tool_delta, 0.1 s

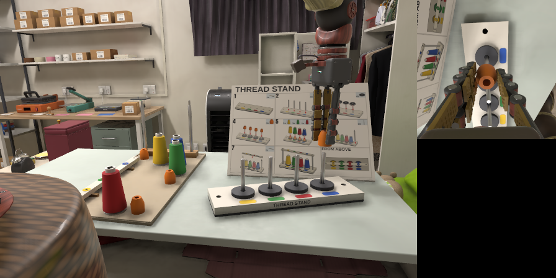R 282 180 704, -1 100 -1, 14 0 -99, 30. Base. Camera 1142, -1 25 97, 100 3 0

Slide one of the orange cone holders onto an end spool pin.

R499500506500501500495
